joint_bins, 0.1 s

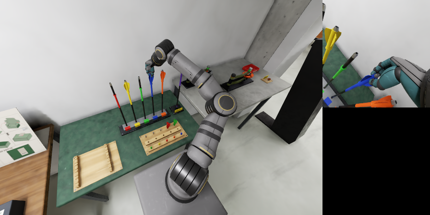R joints 66 69 109 85 -82 71 17, 575 -78 414, 6 0 -100, 99 15 6, 6, tips 12 31 104, 20 51 105, 6 48 105. Torso joints 588. Base. Camera 10 125 824, 59 -28 -76, -43 -90 0

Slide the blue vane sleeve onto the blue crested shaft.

128 128 128 128 128 128 128 22 128 126 128 129 129 128 129 129 128 128 128 128 128
